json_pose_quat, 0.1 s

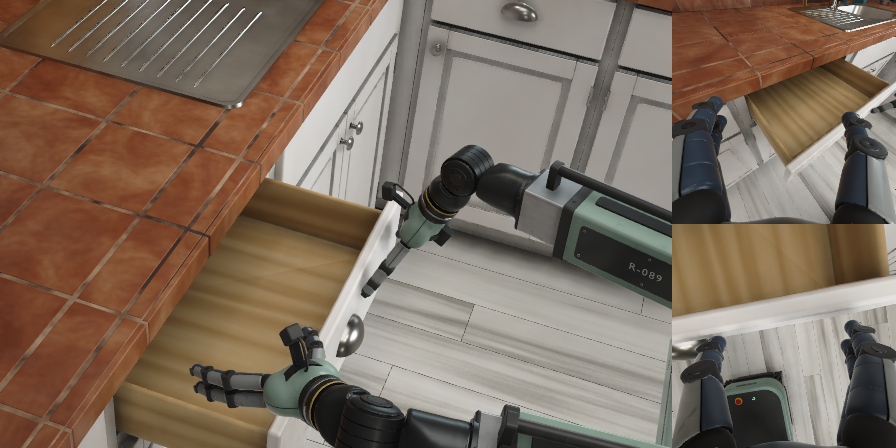R 589 -321 814, 39 -5 -92, -13 -99 0, 126, tips 0 -75 145, 12 74 147, -12 74 147. L 648 98 981, 73 -55 -42, -60 -80 1, 126, tips 0 75 145, 12 -74 147, -12 -74 147. Camera 346 890 1913, 21 -74 -64, -94 -33 8
{"right": {"position": [0.589, -0.321, 0.814], "rotation": [0.015, 0.977, -0.064, 0.201], "gripper": 0.126, "thumb": [0.000, -0.075, 0.145], "index": [0.012, 0.074, 0.147], "middle": [-0.012, 0.074, 0.147]}, "left": {"position": [0.648, 0.098, 0.981], "rotation": [0.173, 0.800, -0.264, 0.510], "gripper": 0.126, "thumb": [0.000, 0.075, 0.145], "index": [0.012, -0.074, 0.147], "middle": [-0.012, -0.074, 0.147]}}

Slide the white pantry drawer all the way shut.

{"right": {"position": [0.635, -0.321, 0.813], "rotation": [0.019, 0.970, -0.067, 0.235], "thumb": [0.000, -0.075, 0.146]}}
